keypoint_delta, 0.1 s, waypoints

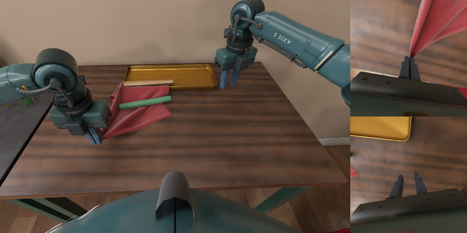R 178 344 460, 1 100 0, 93 -1 36, 28. L -210 373 254, -1 100 -1, 100 1 4, 2. Base. Head 0 48. Camera 436, 0 74 67, 100 0 0

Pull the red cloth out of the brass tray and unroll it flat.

R500500500499500502499500502 L493511464505500516496500516 B500500500 E501499
